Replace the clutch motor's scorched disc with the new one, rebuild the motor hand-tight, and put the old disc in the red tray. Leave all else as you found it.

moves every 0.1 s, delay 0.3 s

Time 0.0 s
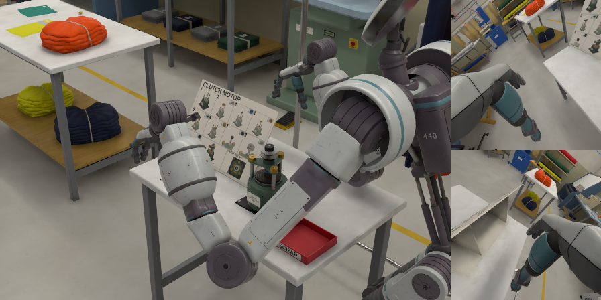C530 R563730748500600500433500574119t521486652i530630654m506630655e622766680 L444730628500600500568500427119t521513652i530370654m506370654e504749533

hold
R496495505e504496512
R491488513e511488531
R485480522e516478549
R480474530e516469560
R477470534500500500500e512462560
R476468536e497461547
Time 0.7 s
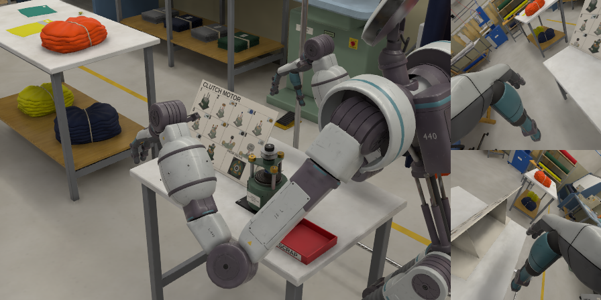C530 R560726751500600500433500574119t521486652i530630654m506630655e624764686 L444730627500600500568500427119t521513652i530370654m506370654e504749533

R476466535
R476467534
R478470530
R482476525
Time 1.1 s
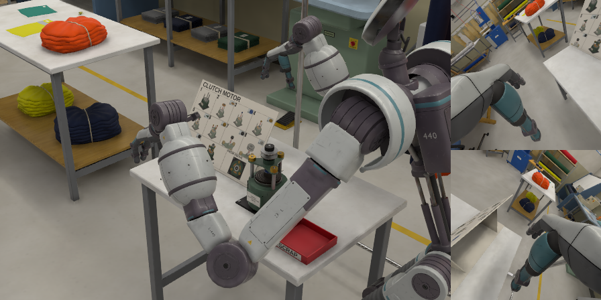C530 R551714766501600500433501574119t521486652i530630654m506630655e628750709 L444730628500600500568500427119t521513652i530370654m506370654e504749533

R489485516
R495493507
hold
hold
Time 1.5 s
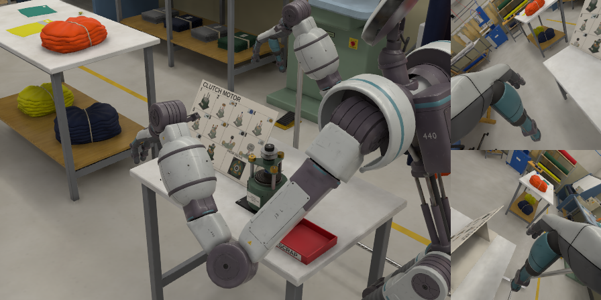C530 R542703777501600499432501574119t521486652i530630654m506630655e619736719 L444730628500600500568500427119t521513652i530370654m506370654e504749533

hold
hold
hold
hold
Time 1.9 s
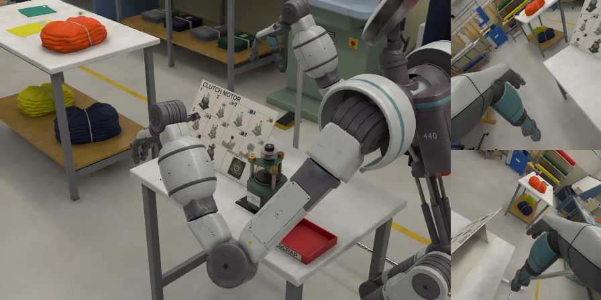C530 R542702778500600500432500574119t521486652i530630654m506630655e618735719 L444730627500600500568500427119t521513652i530370654m506370654e504749533

hold
B499502500
B497505500
B494508500
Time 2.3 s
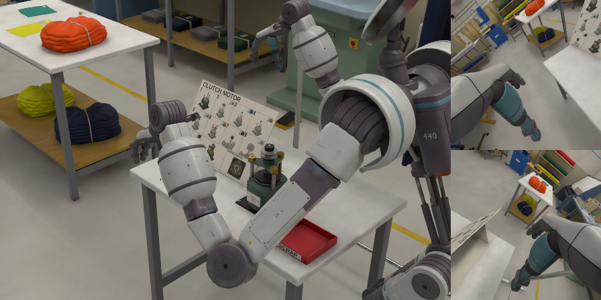C530 R542702778500600500432500574119t521486652i530630654m506630655e618735719 L444730627500600500568500427119t521513652i530370654m506370654e504749533

B492511500
B491514500
B489517500
B487519500
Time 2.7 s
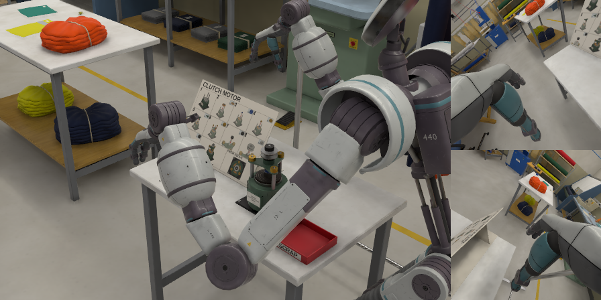C530 R541702776500600500432500574119t521486652i530630654m506630655e617735717 L443730625500600499568499427119t521513652i530370654m506370654e503749531

B485522500
B483525500
B482527500
R500499499 B480529500
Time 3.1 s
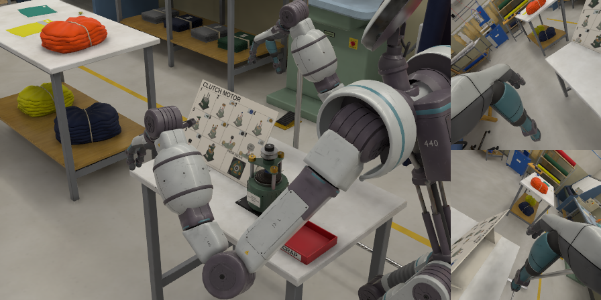C530 R539702767500600500432500574119t521486652i530630654m506630655e615735709 L441730617500600500568499427119t521513652i530370654m506370654e501749523

B479532500
B478534500
B477535501
B475536501
